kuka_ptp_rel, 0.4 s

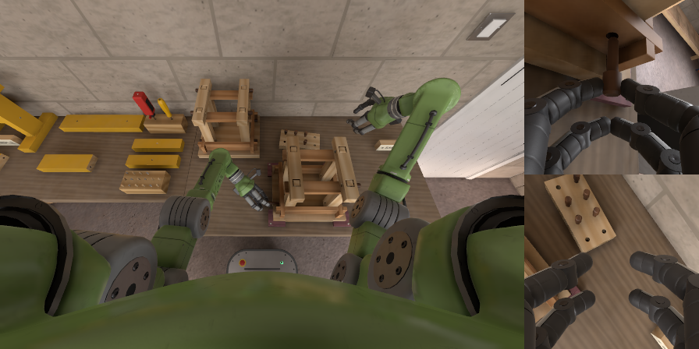R joints 29 -7 74 55 71 -123 57, 582 -340 291, 50 25 -83, 76 -58 28, 30, tips 18 -23 147, 18 23 147, -18 23 147, -18 -23 147. L joints -6 -10 68 6 90 -126 61, 340 -8 51, -53 -65 -53, -71 0 71, 10, tips 18 13 146, 18 -13 146, -18 -6 144, -18 5 143. Torso joints 786. Base. Head 0 63. Camera 96 -1 812, 45 0 -89, 0 -100 0

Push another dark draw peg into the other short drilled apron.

R: GRIP(29.9)
L: PTP_REL {A1 -0.86, A2 0.06, A3 -0.09, A4 0.12, A5 -0.01, A6 0.79, A7 0.14}
L: GRIP(0.0)
